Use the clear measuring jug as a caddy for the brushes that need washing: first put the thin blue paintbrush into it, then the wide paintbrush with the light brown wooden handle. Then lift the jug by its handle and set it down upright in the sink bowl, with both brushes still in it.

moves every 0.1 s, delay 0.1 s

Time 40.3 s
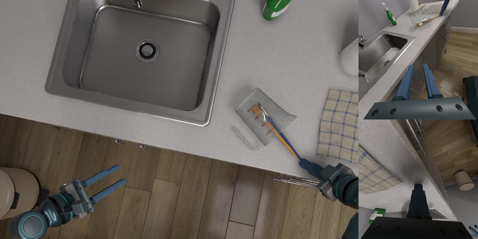C582 R578770262464584540426500433000e588717215 L462753254568557546543519412026e425717201

R491500511
R491500511
R492498509501500502500
R491494507504499504521
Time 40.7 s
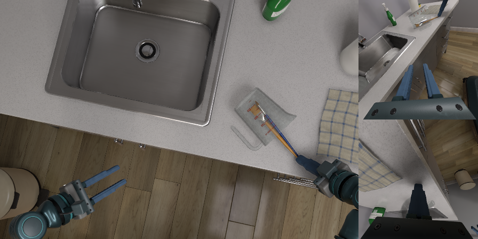C582 R577770263464584541426501433000e587717216 L462753254568557546543519412026e425717201

R486488503507499507500
R481482497510500508500 L500499500
R476479491511500507500
R470480491511500506500
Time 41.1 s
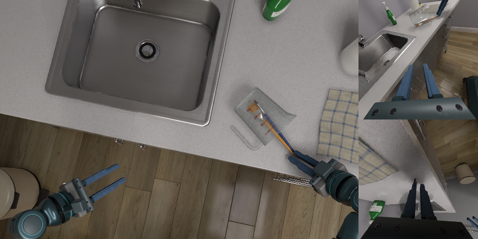C582 R570765264456576549426501432021e584717210 L461753255568557545543519412026e425717201

R466483494509500504500
R464487498507499503500
R464492505504499501500
R465496512503500500500
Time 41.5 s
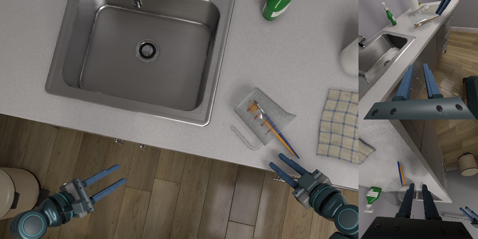C582 R556759262452567557427505432021e573717204 L462753254568557545543519412026e425717201

R470500519501500499500
R475503523498500498500
R481508522496500496500
R485510517495501495500
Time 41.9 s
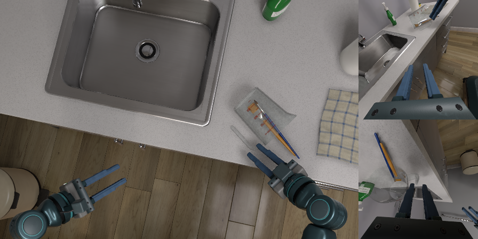C582 R544760271454568556427507432021e563717213 L462753254568557545543519412026e425717201

R492508510496501496500
R497505504497500497500
hold
hold
